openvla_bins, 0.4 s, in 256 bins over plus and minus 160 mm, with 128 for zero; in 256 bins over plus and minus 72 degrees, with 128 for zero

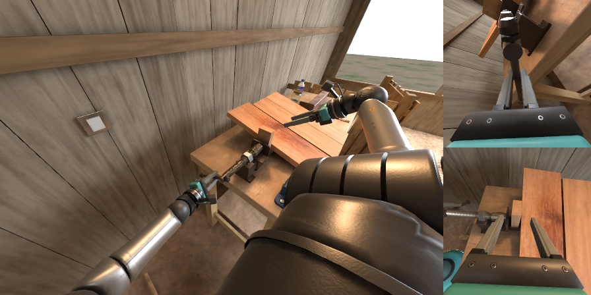R 280 -105 596, -57 13 81, 68 -47 56, 60. L -25 121 634, 47 -33 82, 32 93 19, 15. Camera 569, 0 -77 -64

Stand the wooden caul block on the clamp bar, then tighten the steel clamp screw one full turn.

128 128 128 128 128 128 191 124 104 114 161 110 173 33
